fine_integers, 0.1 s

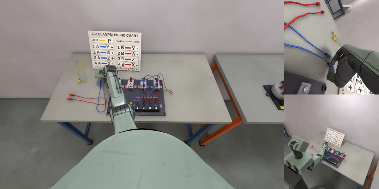R 792 297 19, 45 -12 -88, 26 97 0, 0, tips 23 42 128, 25 69 131, 8 52 78, -13 50 70. Base. Head 0 56. Camera 102 0 811, 56 0 -83, 0 -100 0
79165,29658,1926,3486,26314,-874,0,2250,4203,12785,2499,6890,13120,849,5160,7828,-1328,4995,7037,0,0,0,14,9772

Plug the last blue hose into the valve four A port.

79250,29650,3221,3485,26324,-893,0,2252,4513,12675,2535,6348,12764,848,5215,7696,-1327,5054,6830,1,0,2,12,9773
